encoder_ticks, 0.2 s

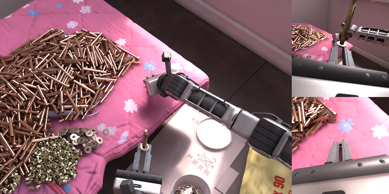R joints 48 19 -31 39 8 -39 39, 698 -359 16, 69 -25 -68, -35 -94 -1, 10. L joints 22 15 -49 94 64 -10 -37, 489 -98 157, 57 -82 0, -82 -57 0, 12. Torso joints 26. Camera 238 197 972, 37 -42 -83, -72 -69 3
2592,2266,1691,2493,2137,1606,2492,10,2302,2214,1494,3121,2778,1931,1624,12,26

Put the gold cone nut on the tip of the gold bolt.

2591,2269,1692,2502,2138,1599,2492,0,2302,2214,1494,3121,2778,1931,1624,0,26
